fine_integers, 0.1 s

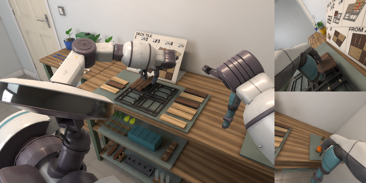R 645 -264 276, 0 0 -100, 97 -26 0, 119, tips 21 -14 152, 30 130 154, 6 130 155. L 867 356 73, -2 19 -98, 6 -98 -19, 40, tips 21 -26 153, 29 -86 155, 5 -87 154. Base. Camera 56 -382 753, 56 59 -57, 70 -72 -6
64469,-26440,27625,24937,19076,3,11900,2128,-1363,15189,2994,12962,15359,574,13028,15450,86699,35618,7344,-29492,-847,146,3978,2069,-2606,15318,2948,-8578,15504,546,-8669,15418,0,0,0

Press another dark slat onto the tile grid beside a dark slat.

64448,-26451,27655,24940,19082,21,11900,2124,-1353,15192,2996,12954,15362,572,13023,15453,86395,34175,6451,-29237,-2122,259,2530,2169,-3816,15131,3009,-7828,15295,561,-8344,15313,7,1,1
